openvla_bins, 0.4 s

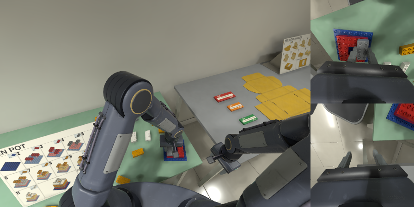R 295 293 637, 0 67 74, -41 -68 61, 66. L 78 250 731, 0 67 74, -100 1 -1, 30. Base. Camera 759, 0 -67 -74

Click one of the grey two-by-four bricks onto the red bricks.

128 128 128 128 128 128 154 128 126 125 128 128 128 2 128 128 128
